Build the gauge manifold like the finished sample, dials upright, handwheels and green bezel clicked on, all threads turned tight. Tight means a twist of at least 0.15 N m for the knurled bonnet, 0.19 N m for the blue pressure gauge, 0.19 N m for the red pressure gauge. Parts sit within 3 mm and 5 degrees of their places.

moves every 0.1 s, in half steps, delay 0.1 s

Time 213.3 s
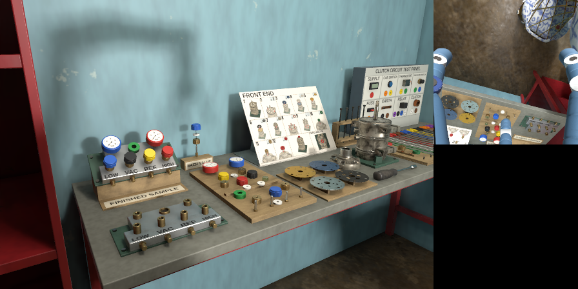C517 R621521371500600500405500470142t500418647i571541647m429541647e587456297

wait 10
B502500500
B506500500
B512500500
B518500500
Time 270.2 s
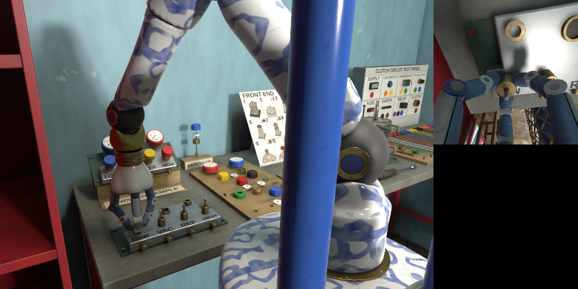C517 R455594407499600500598500483021t500483646i516510646m484509646e502472379

Rt501510495i486492492m515491492
Rt500504499i495497498m505497498
Rt500499500i501500500m499500500
Rt500499500i501501500m499501500
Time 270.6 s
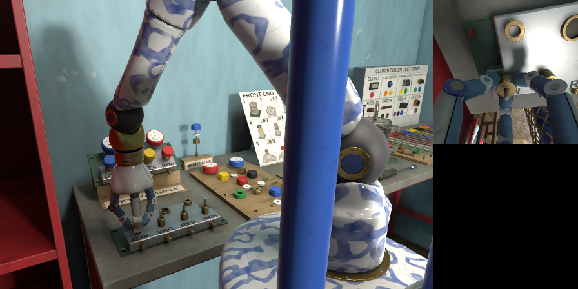C517 R455594407500600500598500483021t500482647i516510646m483509646e502472379

Rt500498500i502501500
Rt500498500i502501500m499501499
Rt500496499i503502500m498502499
Rt500497499i501501500m498502499
Rt500498500i501500500
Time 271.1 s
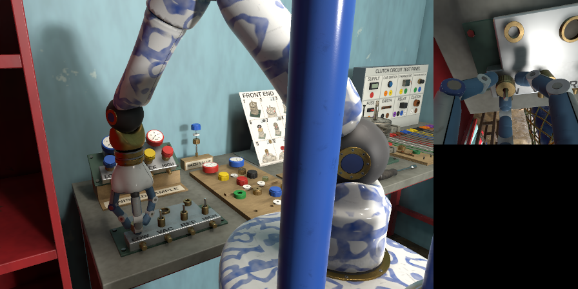C517 R456594408500600500599500483028t500479647i519512646m480511646e502472379

Rt500498500i501500500
R502500501500494500500
R502500501500462500500t500499500
R502500499500424500500i501500500m500500501
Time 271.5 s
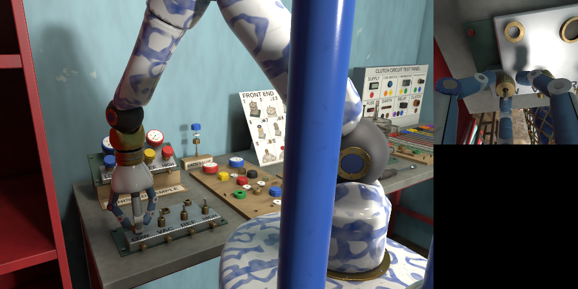C517 R456594408500600500599500485032t500476646i520512646m479512646e502472380

R502498499498400499500
R500498500498392499500
R500500500498386499500
R500500500500386500500
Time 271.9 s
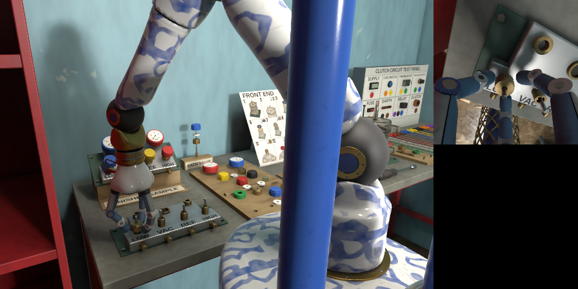C517 R456594408500600500586500550033t500476646i521512646m478512647e505471384

R500500500500386500500
R500498500498388499500e517502538
R500500500498388499500
R500500500498386501500
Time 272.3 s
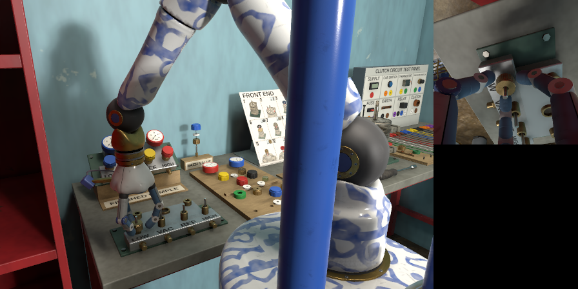C517 R456594408500600501519499598033t500476646i521512646m479512647e508471391

R501500498498386499500
R500500500498386499500
R499500502498388499500
R500500500500388500500
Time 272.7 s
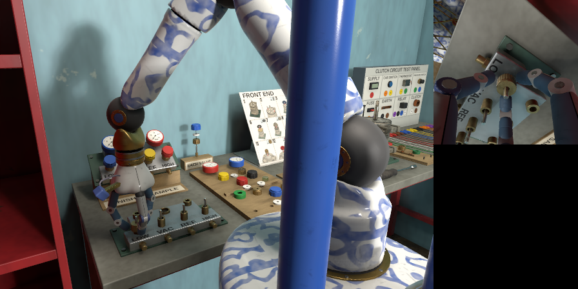C517 R456594408500600500437500578033t500476646i521512646m479512647e511473398

R501500498500386500500
R500500500498386499500
R500498500498386499500
R500500500499388502500
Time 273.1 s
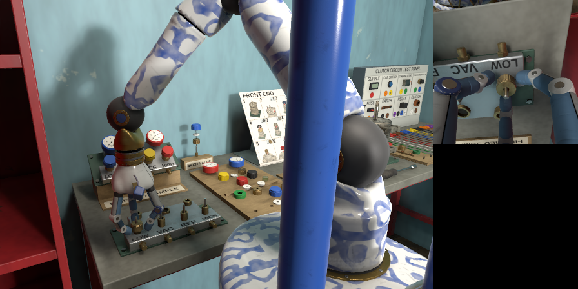C517 R456594408500600500400500504033t500476646i521512646m479512647e514475405

R500500500499386502500e518520540
R500500500500386500500
R500500500500388500500
R499500498500386500500
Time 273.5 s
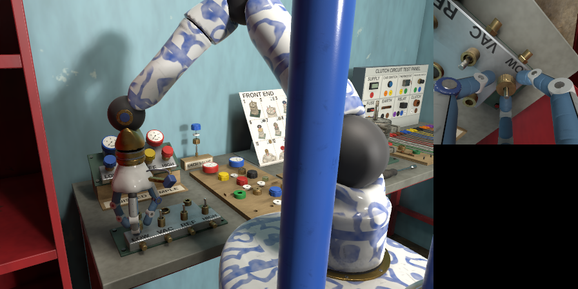C517 R456594408500600500431500427033t500476646i521512646m479512647e517478413

R500500500500386500500
R500500500500386500500
R500500500500386500500e514532539
R500500500500388500500
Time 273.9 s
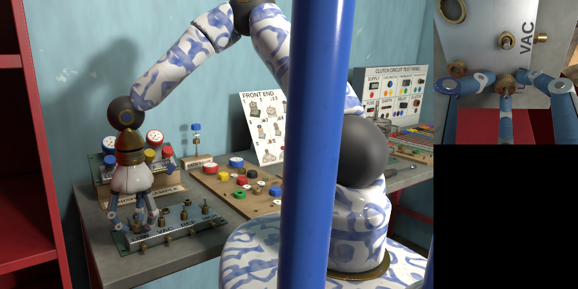C517 R456594408500600500511500401033t500476646i521512646m479512647e520484420

R500500500500386500500
R501500498500386500500
R500500500499386502500
R500500500499388502500e513536530
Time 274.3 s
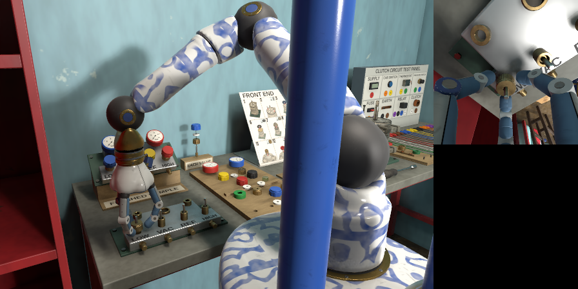C517 R456594408500600500582500442033t500476646i521512646m479512647e523490427

R500500500500396500500
R500500500500410500500
R500500500500446500500
R500500500500480500500
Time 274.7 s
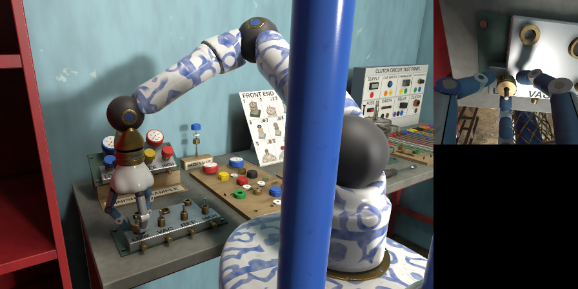C517 R456594408500600500599500516033t500476646i521512646m479512647e525497433

hold
hold
Rt500502500i499499500m503498499
Rt500504500i497498500m505497500
Rt500504500
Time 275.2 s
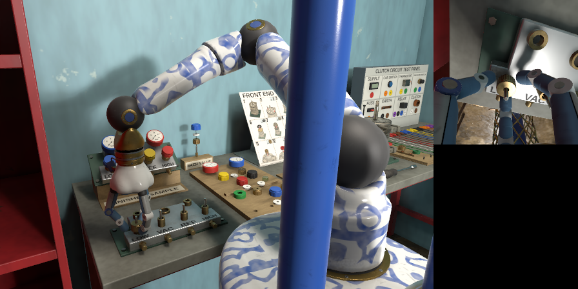C517 R456594408500600500597500524031t500477646i521512646m480512646e525498433

Rt500504500i496498500m504498500
Rt500504500i496498500m500500499
Rt500504500i496498500m500500499
Rt500503499i496498498m506497498
Rt500509495i488493493m515491493
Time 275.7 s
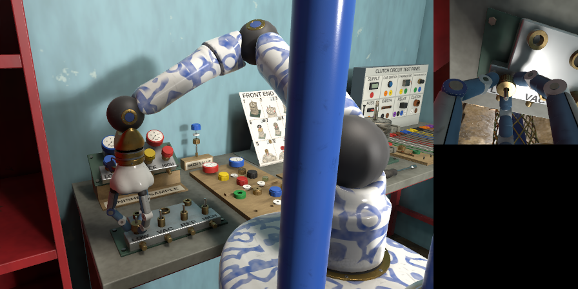C517 R456594408500600500597500524023t500482647i517510647m483510646e525497433

Rt500514493i482489489m521488489
Rt500514493
R500498500500506500500
R500498500500538500500
R500498500500574500500e495482486
R500498500500598500500
